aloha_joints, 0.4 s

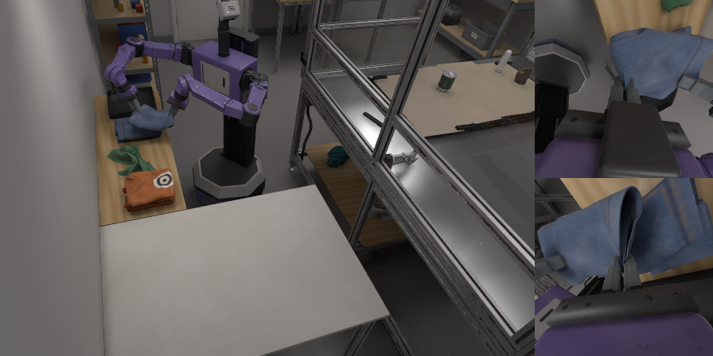R joints 108 44 79 82 89 109 -24, 536 -178 153, -17 34 -93, 42 -82 -38, 9. L joints 90 31 105 111 -63 -96 136, 455 -21 153, 19 -38 -91, 42 -80 42, 9. Torso joints 617. Base. Camera 1590 1199 1329, -62 -35 -70, -55 83 7
[1.571, 0.548, 1.828, 1.938, -1.098, -1.667, 2.382, 0.10, 1.885, 0.770, 1.386, 1.433, 1.557, 1.904, -0.426, 0.10, 0.617, 0.000, 0.000, 0.000]

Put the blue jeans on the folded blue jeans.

[1.664, 0.308, 1.730, 1.795, -1.202, -1.641, 2.691, 0.05, 1.934, 0.669, 1.265, 1.184, 1.472, 2.052, -0.877, 0.06, 0.614, 0.000, 0.000, 0.000]
